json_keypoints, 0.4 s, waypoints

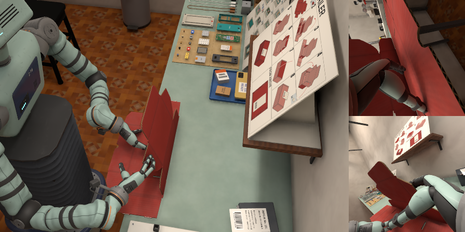R 517 -160 949, -20 95 -24, 94 26 24, 81, tips 12 -11 103, 18 90 104, 3 90 105. L 498 28 811, 62 49 -61, -62 79 1, 81, tips 15 11 103, 15 -90 104, 3 -89 105. Base. Camera 747 -770 1935, -11 63 -76, 99 16 -1
{"right": {"points": [540.8, -273.9, 978.6, 469.9, -172.9, 937.4, 564.1, -147.0, 961.6], "thumb": [12.5, -10.5, 103.1], "index": [18.3, 89.5, 104.1], "middle": [3.5, 90.3, 105.4]}, "left": {"points": [424.2, -30.9, 885.2, 467.3, 67.4, 811.7, 529.4, -11.7, 811.2], "thumb": [14.5, 10.7, 103.2], "index": [14.8, -90.2, 103.6], "middle": [3.4, -89.3, 105.5]}, "base": [0.0, 0.0, 0.000]}

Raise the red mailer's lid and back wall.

{"right": {"points": [467.7, -273.6, 935.3, 394.8, -184.4, 874.9, 480.7, -146.5, 910.9], "thumb": [12.8, -10.4, 103.4], "index": [18.0, 88.9, 104.9], "middle": [3.3, 89.1, 105.1]}, "left": {"points": [426.2, -30.3, 879.9, 468.3, 68.9, 807.1, 530.3, -10.3, 804.4], "thumb": [15.3, 9.8, 103.2], "index": [25.5, -84.9, 105.5], "middle": [3.5, -89.2, 105.4]}, "base": [0.0, -0.2, 0.000]}
